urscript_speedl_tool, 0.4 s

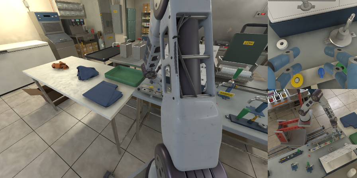R 204 429 672, 48 69 54, 74 2 -67, 45, tips 18 -31 146, 18 31 147, -18 31 146, -18 -30 146. Base. Head -31 37. Camera 1389, 0 60 80, 100 0 0

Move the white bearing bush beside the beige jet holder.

speedl(in_tool([0.075, -0.171, 0.081, 0.17, 0.13, -0.17]), a=5)
rq_move(162)
set_thumb([0.000, 0.000, 0.000])
set_index([0.000, 0.000, 0.000])
set_middle([0.000, 0.000, 0.000])
set_ring([0.000, 0.000, 0.000])
set_base([0.000, 0.000, 0.000])
set_head([0.00, 0.00])
